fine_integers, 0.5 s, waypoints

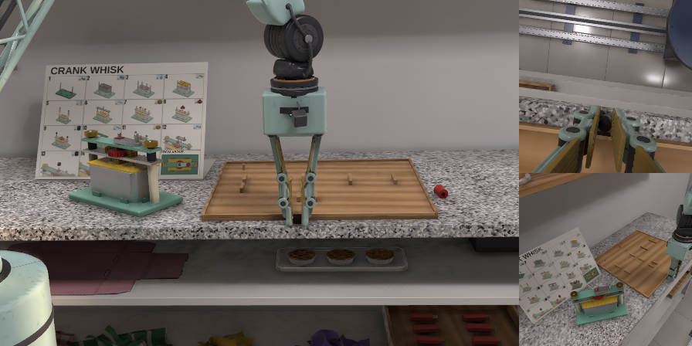R -53 -636 26, 0 0 -100, 64 77 0, 17. Base. Camera -1131 209 492, 79 -55 -27, -58 -81 -3
-5329,-63646,2559,-10733,-29503,-9,1656,0,0,0

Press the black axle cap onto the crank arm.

-2201,-62064,7033,-9345,-29988,55,0,7,-4,0
